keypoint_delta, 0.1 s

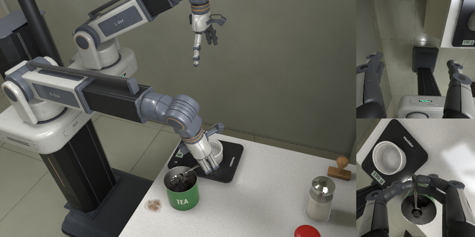R -16 714 635, 16 96 22, 43 13 -89, 3, tips 0 -12 130, 12 8 131, -12 7 131. L 16 583 1036, 1 100 0, -44 0 -90, 126, tips 0 75 145, 12 -74 147, -12 -74 147. Camera 827, -9 65 76, 99 13 0

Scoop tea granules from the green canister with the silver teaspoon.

R514487504485504490480503498t500504498i500497499m500498498 L500500500
